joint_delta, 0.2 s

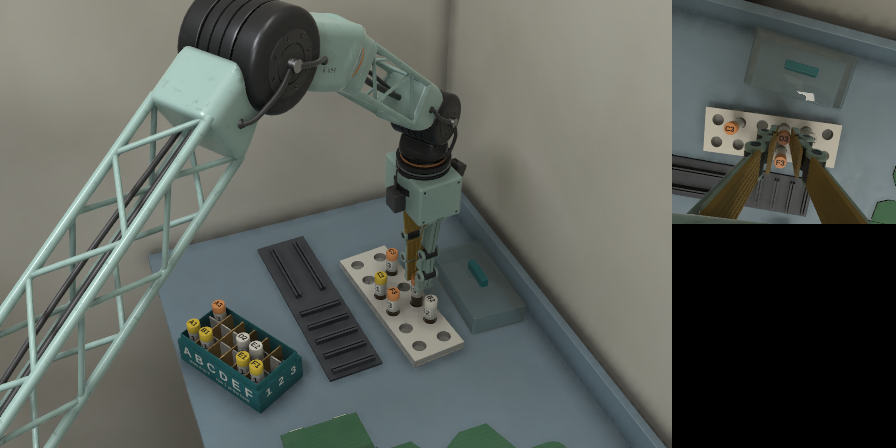R joints 57 56 76 0 48 28, 550 -789 91, 0 0 -100, -100 -9 0, 22. Torso joints 152. Base. Camera -511 -268 1165, 73 -25 -63, -35 -94 -3

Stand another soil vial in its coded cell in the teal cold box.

R500473494500534500496 B500500500
